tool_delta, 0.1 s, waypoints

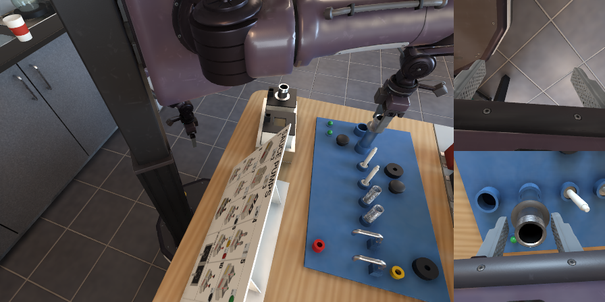R 457 553 544, 0 100 0, -28 0 -96, 54. L -214 935 842, 0 100 0, -36 0 93, 110. Base. Camera 1478, -2 78 62, 100 3 0

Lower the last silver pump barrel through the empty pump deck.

R500500499501500501475 L500500500500500500500 B500500500
